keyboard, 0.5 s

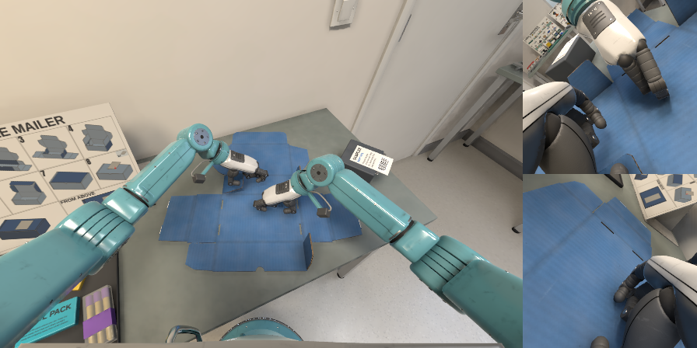R 41 582 314, 0 100 1, -100 0 9, 30, tips 16 16 107, 16 78 107, 6 44 74. L -40 552 395, 9 100 1, -99 9 -11, 30, tips 15 -16 107, 16 -78 107, 6 -44 74. Base. Head 0 52. Camera 582, 0 79 62, 100 0 0

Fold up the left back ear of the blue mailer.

R> z2 index 0 0 1 L> d6 f16 thumb 1 1 0
